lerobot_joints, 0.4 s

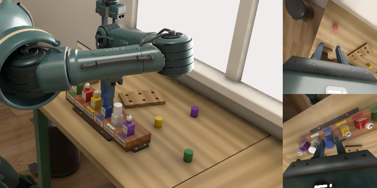R joints 101 34 -105 124 -87 77 -81, 344 -92 98, 0 1 -100, 19 98 1, 33. L joints 105 34 -106 71 -76 87 -131, 567 229 166, 0 0 -100, 23 -97 0, 40. Torso joints 366. Base. Camera -242 -943 699, 57 67 -49, 79 -61 7
{"right_j1.pos": 101.1, "right_j2.pos": 34.1, "right_j3.pos": -104.6, "right_j4.pos": 123.5, "right_j5.pos": -86.8, "right_j6.pos": 77.5, "right_j7.pos": -81.4, "right_grip.pos": 30, "left_j1.pos": 105.1, "left_j2.pos": 33.9, "left_j3.pos": -106.1, "left_j4.pos": 71.4, "left_j5.pos": -75.9, "left_j6.pos": 87.0, "left_j7.pos": -131.2, "left_grip.pos": 37, "t1.pos": 365.5, "forward.pos": 0.0, "left.pos": 0.0, "turn_left.pos": 0.0}

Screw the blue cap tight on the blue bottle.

{"right_j1.pos": 100.9, "right_j2.pos": 34.1, "right_j3.pos": -104.3, "right_j4.pos": 123.6, "right_j5.pos": -87.0, "right_j6.pos": 77.6, "right_j7.pos": -116.5, "right_grip.pos": 0, "left_j1.pos": 105.1, "left_j2.pos": 33.9, "left_j3.pos": -106.1, "left_j4.pos": 71.4, "left_j5.pos": -75.9, "left_j6.pos": 86.9, "left_j7.pos": -131.2, "left_grip.pos": 37, "t1.pos": 365.9, "forward.pos": -0.2, "left.pos": 0.1, "turn_left.pos": 0.0}
